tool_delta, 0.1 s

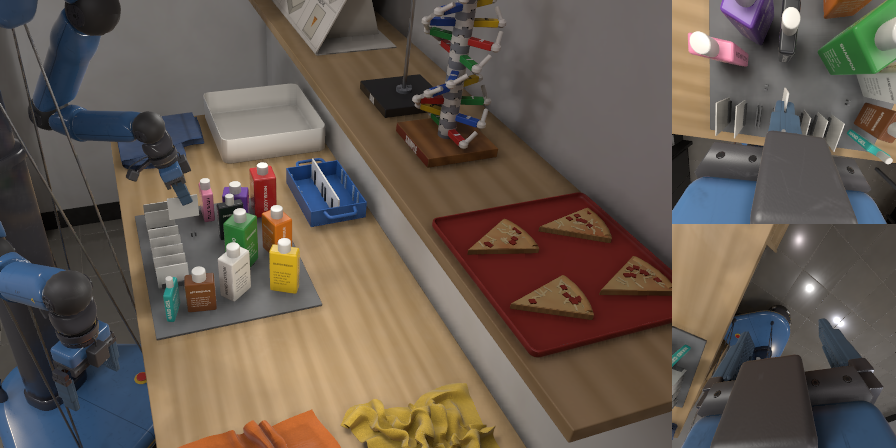R -412 981 815, 0 100 0, -44 0 -90, 94. L -347 972 1410, 28 96 10, 33 0 -94, 2. Base. Camera 1133, 2 59 81, 100 -4 0

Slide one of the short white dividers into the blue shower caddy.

R500500500 L549522501500500500498
